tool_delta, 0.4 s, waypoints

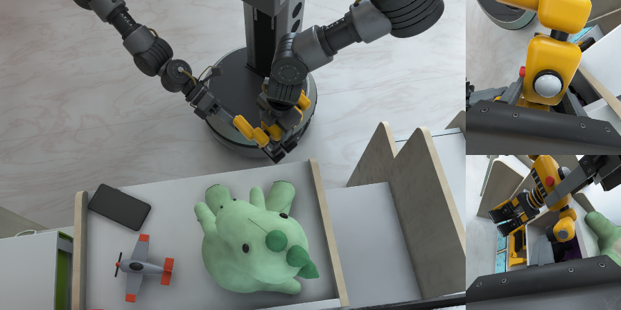R -72 1020 527, 73 47 -49, 13 -80 -58, 0. L 33 993 500, -11 99 0, 66 7 -75, 70. Camera 1280, -7 92 39, 100 8 0

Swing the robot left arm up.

R521553481500500500501 L501499500501501500490
